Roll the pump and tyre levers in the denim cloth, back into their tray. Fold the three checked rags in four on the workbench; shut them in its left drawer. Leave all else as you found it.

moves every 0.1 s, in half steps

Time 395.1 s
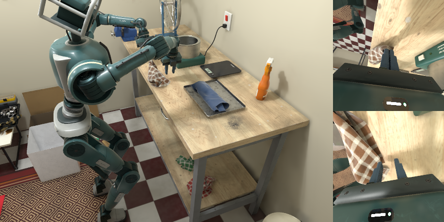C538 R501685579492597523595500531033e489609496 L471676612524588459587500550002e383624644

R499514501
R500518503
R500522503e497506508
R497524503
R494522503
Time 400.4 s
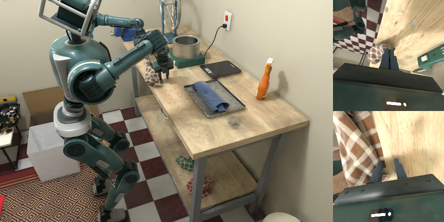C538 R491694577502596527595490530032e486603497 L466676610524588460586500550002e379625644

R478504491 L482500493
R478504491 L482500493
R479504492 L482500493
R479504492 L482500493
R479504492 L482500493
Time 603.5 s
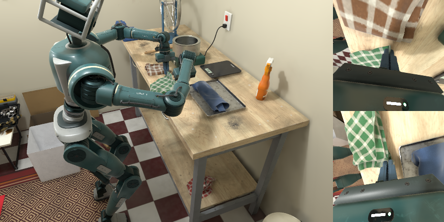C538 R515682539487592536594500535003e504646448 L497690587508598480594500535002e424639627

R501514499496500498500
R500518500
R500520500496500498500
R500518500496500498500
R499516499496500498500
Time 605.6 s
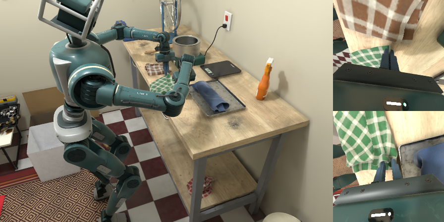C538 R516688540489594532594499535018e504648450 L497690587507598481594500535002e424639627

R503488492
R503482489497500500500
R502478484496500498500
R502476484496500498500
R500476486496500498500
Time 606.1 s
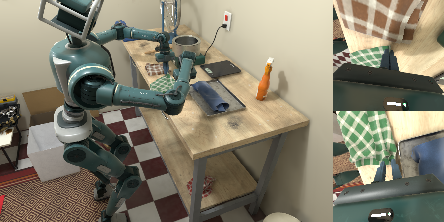C538 R517683537489595530594500534018e504645449 L497690587507598481594500535002e424639627

R499476487496500498500
R497476489496500498500
R496478490
R497486494499500499500
R499490496499500499500
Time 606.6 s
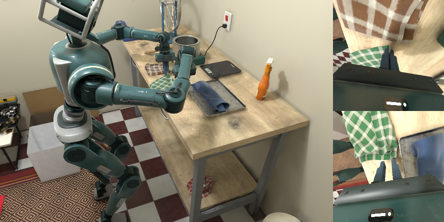C538 R516678534490596527594500534018e505641447 L497690587507598481594500535002e424639627

R500496497
hold
hold
R499502501500500500524
R494504503497500500500
R487510507496500498500
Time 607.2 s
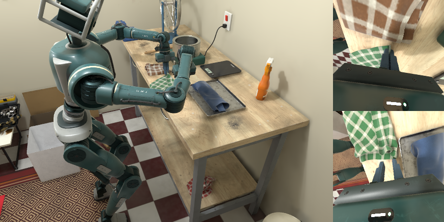C538 R516677533491596526594500534022e505641448 L497690587507598481594500535002e424639627

R483514508496500498500
R479516509496500498500
R479514509496500498500
R481514510496500498500
R481514510496500498500
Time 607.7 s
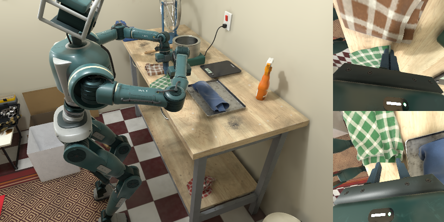C538 R510681536492597522594500534042e505642451 L497690587507598481594500535002e424639627

R484510507496500498500
R491506503
hold
hold
hold
R500500500500496497482
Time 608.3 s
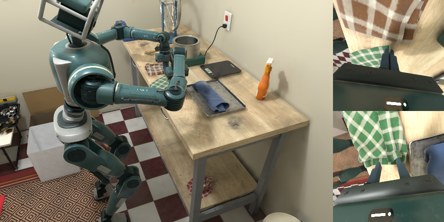C538 R508683537493598520594500534042e505643452 L497690587507598481594500535002e424639627

R500500500500492494500
R500500497499486490500
R499500496499480484500
R499500496499474482500
R500500497498472480500
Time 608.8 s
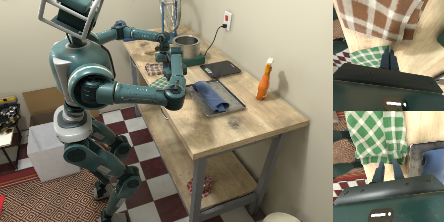C538 R508683536501598519587490549024e505641452 L497690587507598481594500535002e424639627

R500500497499472479500
R497500497499472479500
R499498499498472480500
R499498499498472480500
R499500499499472479500
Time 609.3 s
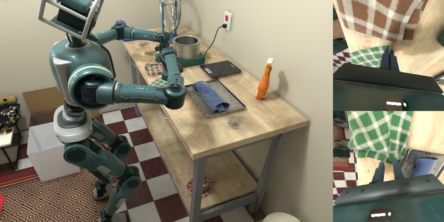C538 R507683536516597519567475570024e505639451 L497690587507598481594500535002e424639627

R500500497499472479500
R500498497499474479500
R499498499499474479500
R499498499498472480500
R497498497498472480500
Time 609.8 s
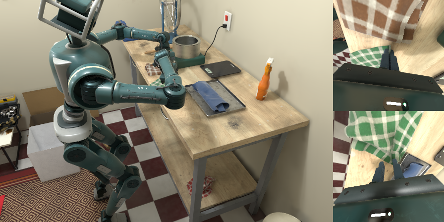C538 R507682535528593524543466584024e505637448 L497690587507598481594500535002e424639627

R499498499499472479500
R499498499499472479500
R497498500498472480500
R497498500498472480500
R499498499499472479500
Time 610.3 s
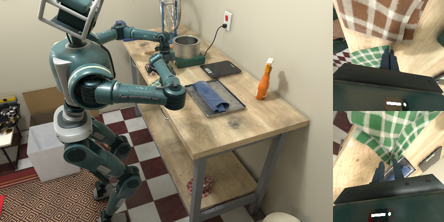C538 R506682535539586533508462592024e505636444 L497690587507598481594500535002e424639627

R500498500499472479500
R499500501499472479500
R499500501498474480500
R499500501498474480500
R500500503499474482500
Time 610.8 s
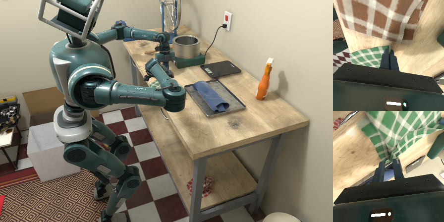C538 R506681535546578542479464591024e505635440 L497690587507598481594500535002e424639627

R503508506500484489500
R507514507
R507518507
R507514507500500500500
R506510506
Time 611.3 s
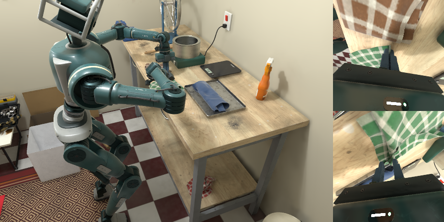C538 R507685537547575546467466588024e504637440 L497690587507598481594500535002e424639627

R504506504
hold
hold
hold
R501500501
R503500503
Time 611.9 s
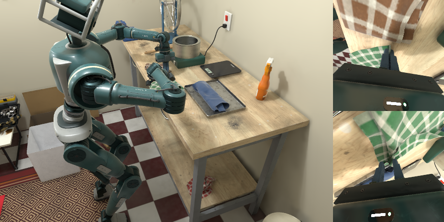C538 R508686538547575546467466588024e504637440 L497690587507598481594500535002e424639627

R506502506
R505504509
R507508510
R508510509
R507510507
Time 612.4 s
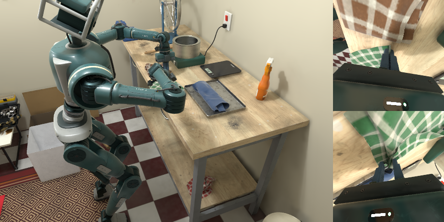C538 R510687540547575546467466588024e505638442 L497690587507598481594500535002e424639627

R506510506
R504508504
R503504503
hold
hold
R500500500500500500495
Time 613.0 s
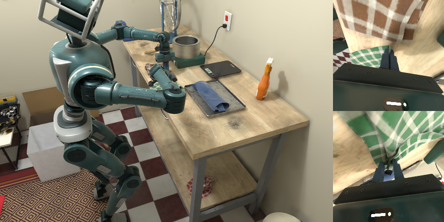C538 R511689541547575546467466588024e505639443 L497690587507598481594500535002e424639627

hold
R500500500500500500495
R500500500500500500495
R500500500500500500495
R500500500500500500496
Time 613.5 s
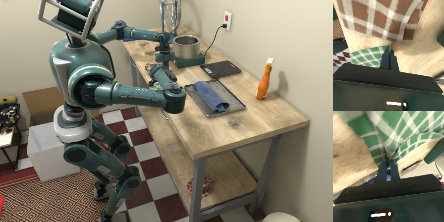C538 R511689541547575546467466588011e505639443 L497690587507598481594500535002e424639627

R500500500500500500497
hold
R500500500500500500497
hold
hold
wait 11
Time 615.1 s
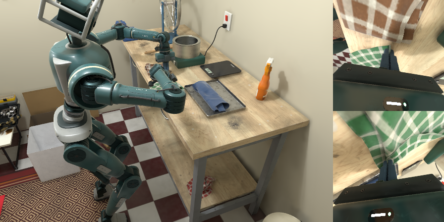C538 R511689541547575546467466588002e505639443 L497690587507598481594500535002e424639627

R500498500500504503500 L500498500
R499496499501506507500 L497496500
R499490499503512511500 L496490498
R499486496504518518500 L493486498
R497484497505520523500 L490484498
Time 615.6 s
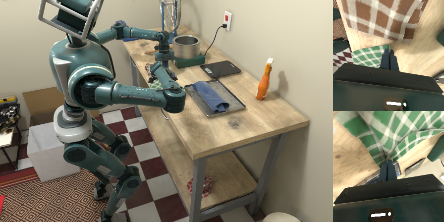C538 R510687540545578544476463590002e505639443 L496689587507598481594500535002e423638627

R497484497505522526500 L490482498
R496482498505524526500 L492480497
R494482497505524526500 L490482496499502501500
R493482496505522526500 L489482497
R492482494505522526500 L487480495
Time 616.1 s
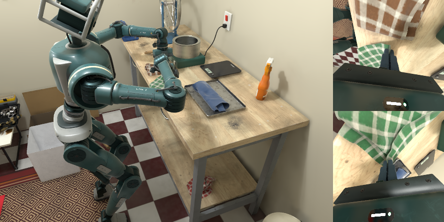C538 R509682539532586539509456589002e505638444 L493683586507598480594500534002e421636628

R490482493505524526500 L487480495
R489482494505524526500 L486480494
R489484494505524526500 L486482494
R489484491505522526500 L486482494
R487484490505522526500 L485482493
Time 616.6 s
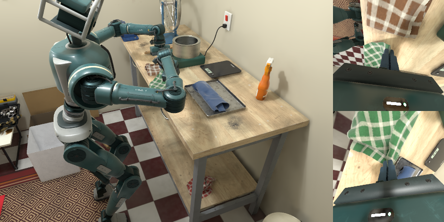C538 R507678538521590537536457583002e505638443 L490679585507598481594500534002e419634629

R486484491505524526500 L485482493
R483484491504524527500 L485482493
R483484491504522527500 L482482493
R483484491505522526500 L480482491
R482486490505524526500 L480482491
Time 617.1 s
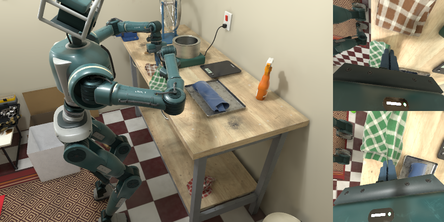C538 R502673535506592539563467570002e504638440 L485673583507598481594500534002e416632630

R480486488505524526500 L480484491
R479486490505522526500 L479486490
R473486490505520523500 L475484488
R471486487504518521500 L468484487e480484505
R466486482504516518500 L464486485e477488508
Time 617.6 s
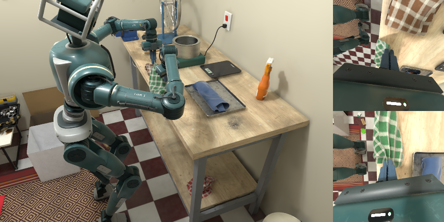C538 R496669532493590543582481553002e503640435 L479669580507598481594500534002e413630632

R464488482504516518500 L462488484
R462490484502516517500 L461490485
R461492485502514517500 L462490486
R464492485504514516500 L462492486
R468494487503512514500 L468492487
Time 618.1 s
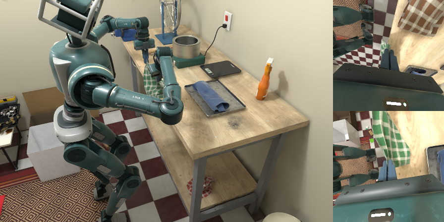C538 R485666527485586548592495539002e502641429 L467666576507598481594500534002e407629633

R478496491501508510500 L478494491
R487496495501504507500 L486498494
R494498497
hold
hold
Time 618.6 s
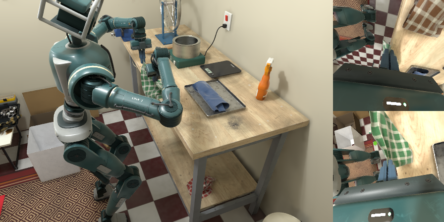C538 R481665525482585550594500535002e501642427 L464665574507598480594500534002e405629634

R500500500500502500500
hold
hold
R500496500 L497494500
R497490497 L496488498
